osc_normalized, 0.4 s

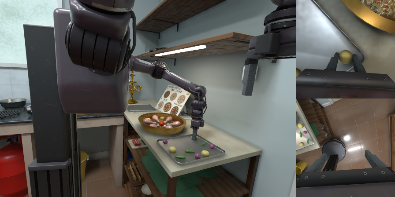R 421 -291 374, 0 0 -100, 0 -100 0, 110. L 564 250 19, -1 0 -100, 57 82 0, 39. Base. Camera 120 -542 410, 17 97 -19, 99 -16 5

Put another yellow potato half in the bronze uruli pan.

[0.000, 0.000, 0.000, 0.000, 0.000, 0.000, -1.00, 0.002, 0.002, 0.038, -0.005, -0.011, 0.000, 0.34, 0.000, 0.000, 0.000]
